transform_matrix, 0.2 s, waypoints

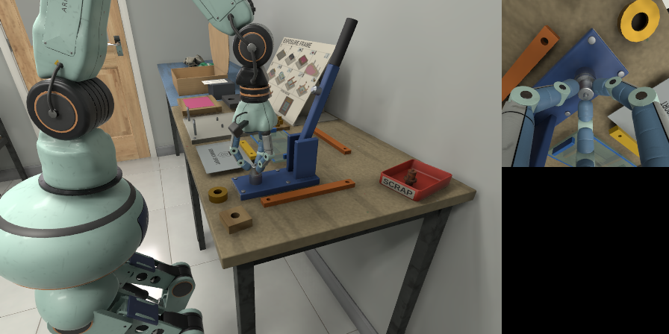R 313 -126 66, -1 0 -100, -28 96 1, 18, tips 0 -16 146, 15 8 147, -15 9 146. Base. Camera 117 -672 374, 28 83 -48, 94 -33 -3
matrix: -0.960 -0.280 -0.010 0.313 -0.280 0.960 0.005 -0.126 0.008 0.008 -1.000 0.066; gripper: 0.018; thumb: 0.000 -0.016 0.146; index: 0.015 0.008 0.147; middle: -0.015 0.009 0.146
base: 0.000 0.000 0.000

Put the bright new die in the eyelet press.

matrix: -0.961 -0.276 -0.003 0.308 -0.276 0.961 0.007 -0.126 0.001 0.008 -1.000 0.091; gripper: 0.060; thumb: 0.000 -0.038 0.146; index: 0.034 0.020 0.146; middle: -0.034 0.020 0.146
